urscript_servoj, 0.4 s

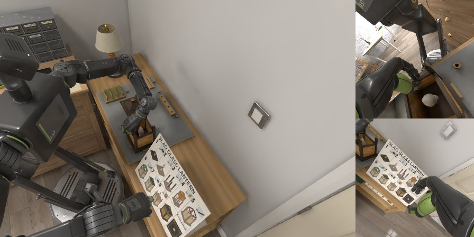R joints 113 59 -103 91 -65 62 159, 523 -261 343, 0 1 -100, 65 76 1, 41, tips 15 19 124, 24 75 126, 6 75 125, -10 41 66, -22 39 59. L joints 70 51 -82 106 113 -86 -90, 341 178 142, 0 1 -100, 78 63 0, 9, tips 16 -33 125, 24 -58 125, 7 -58 125, -9 -41 59, -20 -38 54. Torso joints 433. Base. Camera 636 -458 1130, -5 62 -78, 98 18 8
servoj([1.9726, 1.0384, -1.7892, 1.5836, -1.1377, 1.0851, 2.7702]) # right
rq_move(146) # right
set_thumb([0.015, 0.019, 0.124]) # right
set_index([0.024, 0.075, 0.126]) # right
set_middle([0.006, 0.075, 0.125]) # right
set_ring([-0.010, 0.041, 0.066]) # right
set_little([-0.022, 0.039, 0.059]) # right
servoj([1.2285, 0.8963, -1.4308, 1.8424, 1.9741, -1.4944, -1.5648]) # left
rq_move(230) # left
set_thumb([0.016, -0.033, 0.125]) # left
set_index([0.024, -0.058, 0.125]) # left
set_middle([0.007, -0.058, 0.125]) # left
set_ring([-0.009, -0.041, 0.059]) # left
set_little([-0.020, -0.038, 0.054]) # left
set_torso([0.433])
set_base([0.000, 0.000, 0.0000])

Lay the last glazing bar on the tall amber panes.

rq_move(145) # right
set_thumb([0.014, 0.019, 0.124]) # right
set_little([-0.021, 0.039, 0.058]) # right
servoj([1.2272, 0.8958, -1.4315, 1.8403, 1.9732, -1.4944, -1.5665]) # left
rq_move(206) # left
set_thumb([0.015, -0.029, 0.124]) # left
set_index([0.024, -0.064, 0.125]) # left
set_middle([0.007, -0.063, 0.125]) # left
set_ring([-0.009, -0.039, 0.063]) # left
set_little([-0.021, -0.039, 0.058]) # left
set_base([0.000, 0.000, -0.0003])
